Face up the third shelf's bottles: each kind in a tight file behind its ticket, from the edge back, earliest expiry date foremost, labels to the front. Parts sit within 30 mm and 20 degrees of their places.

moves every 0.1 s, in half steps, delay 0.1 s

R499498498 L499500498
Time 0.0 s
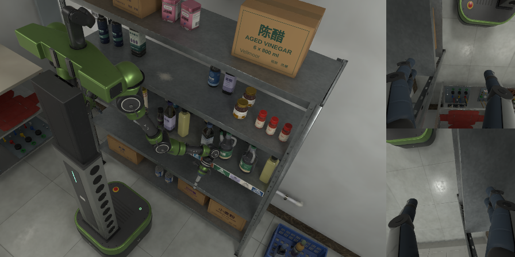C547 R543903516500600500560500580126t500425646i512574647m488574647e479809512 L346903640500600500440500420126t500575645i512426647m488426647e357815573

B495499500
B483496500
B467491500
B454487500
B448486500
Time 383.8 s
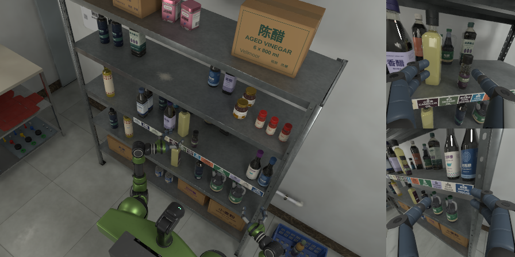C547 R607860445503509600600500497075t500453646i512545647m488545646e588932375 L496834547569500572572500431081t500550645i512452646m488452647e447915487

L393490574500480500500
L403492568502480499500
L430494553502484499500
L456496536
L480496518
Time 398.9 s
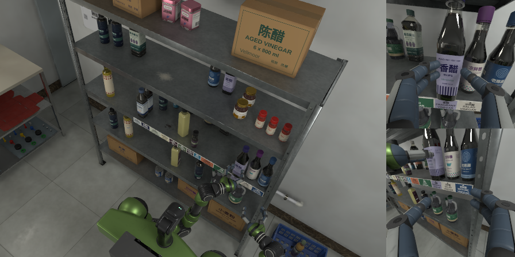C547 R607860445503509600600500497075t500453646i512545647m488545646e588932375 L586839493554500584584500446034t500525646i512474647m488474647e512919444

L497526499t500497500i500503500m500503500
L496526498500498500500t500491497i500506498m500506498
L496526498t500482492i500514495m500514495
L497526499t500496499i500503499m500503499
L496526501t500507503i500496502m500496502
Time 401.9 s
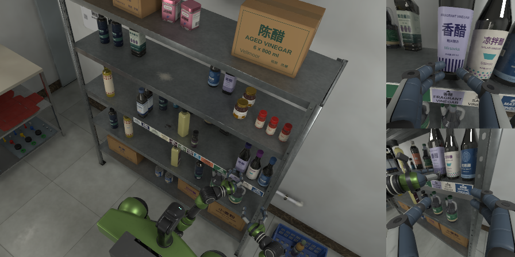C547 R607860445503509600600500497075t500453646i512545647m488545646e588932375 L589857500552500585585500448020t500519646i512482646m488482646e501928441

L411450510494474502500t500504500i500496500m500496500
L394450536492466503500t500513500i500487500m500487500
L384454549489460502500t500520500i500479500m500479500
L380458557488458503500t500526500i500474500m500474500
L379458560488456503500t500525500i500475500m500475500
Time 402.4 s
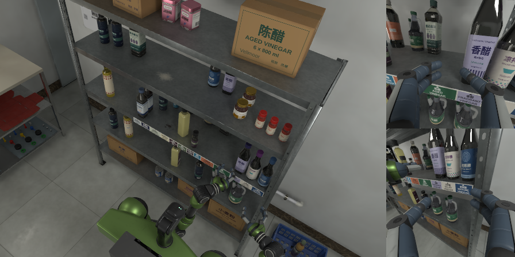C547 R607860445503509600600500497075t500453646i512545647m488545646e588932375 L568847504533506594595500467048t500533646i512468647m488468647e506923445

L381460559488456503500
L381460559488456500500
L379460560488456500500
L379458560488458500500i500498500
L379458560488458500500
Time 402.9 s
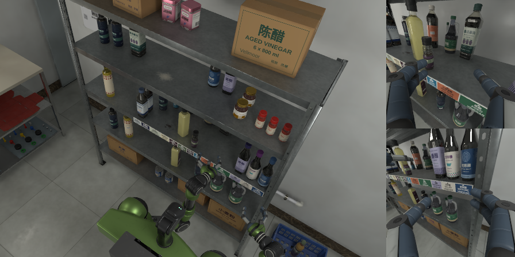C547 R607860445503509600600500497075t500453646i512545647m488545646e588932375 L545839516505514599600500495090t500554646i512448647m488447647e510916453

L380460561489458498500
L382460560489456498500
L386462563489458498500
L403466563491464497500
L426472570493472497500
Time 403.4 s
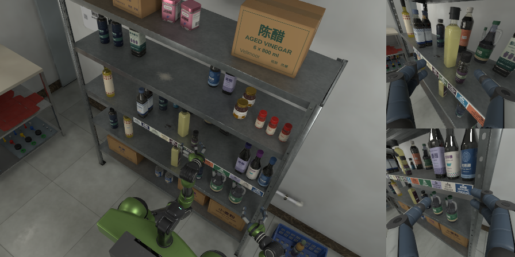C547 R607860445503509600600500497075t500453646i512545647m488545646e588932375 L517830530472523593596500529091t500555646i512447647m488447647e511902471

L460482574496482498500
L489490579
L508498578
L513498575
L510500560500500500500
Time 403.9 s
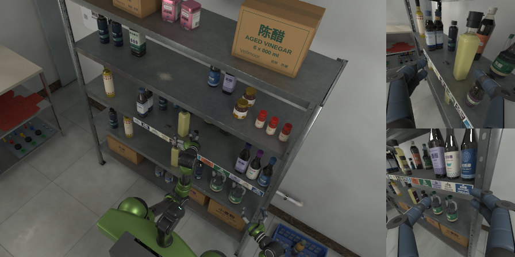C547 R607860445503509600600500497075t500453646i512545647m488545646e588932375 L511828545463526589592500539091t500555646i512447647m488447647e507898479

L508498542
L503500522
L501498509
hold
hold
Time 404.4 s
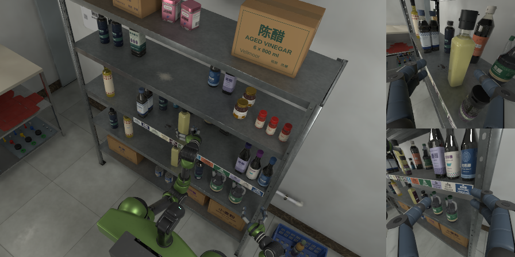C547 R607860445503509600600500497075t500453646i512545647m488545646e588932375 L513828554462526589592500539091t500555646i512447647m488447647e505897482

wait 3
L499500498
hold
hold
L500500507
L501500516
L505500533500502500500
L507500548
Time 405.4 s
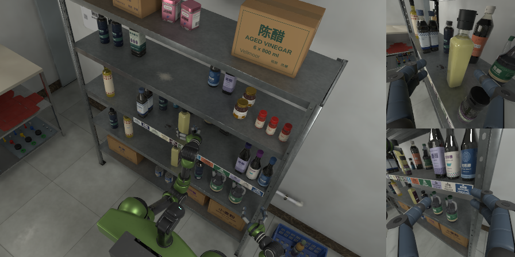C547 R607860445503509600600500497075t500453646i512545647m488545646e588932375 L514828555463526589592500539091t500555646i512447647m488447647e505897482

L505498559500504500500
L503500563
L497498557
L492500550
L488500544
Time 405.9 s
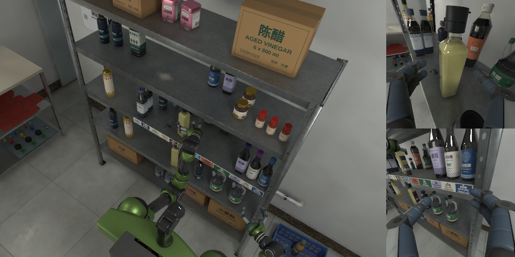C547 R607860445503509600600500497075t500453646i512545647m488545646e588932375 L515828567464526590593500537091t500555646i512447647m488447647e501894486

L483498540
L484498537
L483498533
L486500526
L489500517
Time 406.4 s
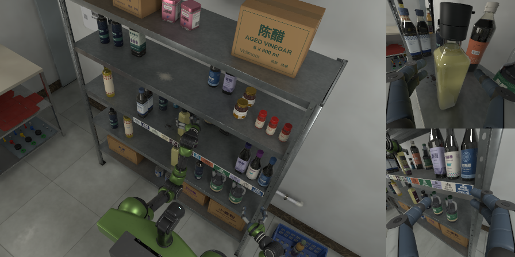C547 R607860445503509600600500497075t500453646i512545647m488545646e588932375 L512828576464526590593500537091t500555646i512447647m488447647e497892490

L494498509
hold
hold
Lt500497500i500503500m500504500
Lt500496500i500504500
Li500504500m500505500
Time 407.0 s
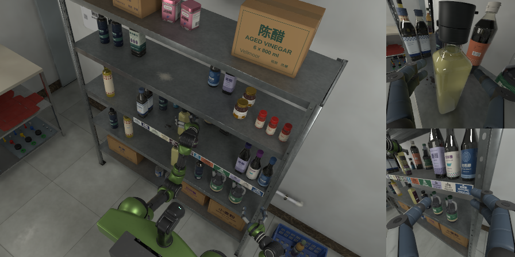C547 R607860445503509600600500497075t500453646i512545647m488545646e588932375 L511828578464526590593500537088t500553646i512448647m488448647e496892491

Lt500496500i500504500m500505500
Lt500496500i500505500m500505500
Lt500496500m500505500
Lt500496500i500505500m500505500
Lt500496500i500505500m500505500
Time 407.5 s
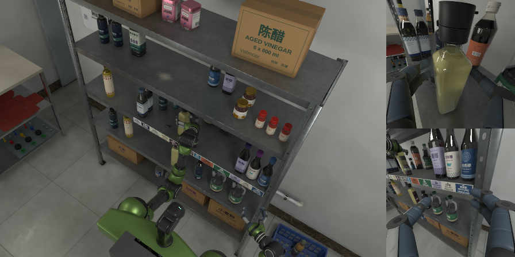C547 R607860445503509600600500497075t500453646i512545647m488545646e588932375 L511828578464526590593500537076t500548646i512454647m488455647e496892491

Lt500496500i500505500m500505500
Lt500496500i500505500m500505500
Lt500496500i500505500m500505500
Lt500495500i500505500m500505500
Lt500495500i500501500m500500499
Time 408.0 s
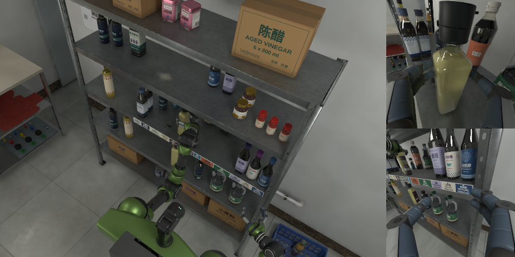C547 R607860445503509600600500497075t500453646i512545647m488545646e588932375 L511828578464526590593500537065t500542646i512460647m488461647e496892491

Lt500495500i500499500m500499500
Lt500495500
Lt500495500
Lt500486497i500513499m500512499
Lt500472491i500526495m500525495
